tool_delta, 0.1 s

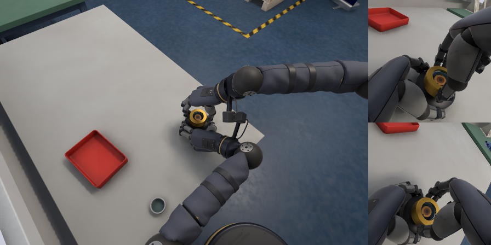R 62 549 351, 0 100 0, -95 0 32, 54, tips 15 12 124, 24 81 125, 6 81 125, -10 40 59, -21 40 53. L 62 587 342, -8 59 80, 99 0 10, 78, tips 15 0 124, 24 -93 125, 6 -92 125, -10 -43 56, -22 -42 51. Camera 1458, 2 86 51, 100 -3 0

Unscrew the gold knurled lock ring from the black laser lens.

R500500500499501499499t501500500i500501500m500501500r500500501l500500501 L500500500500500500486t503453493i499527498m500522496r500501500l500500500
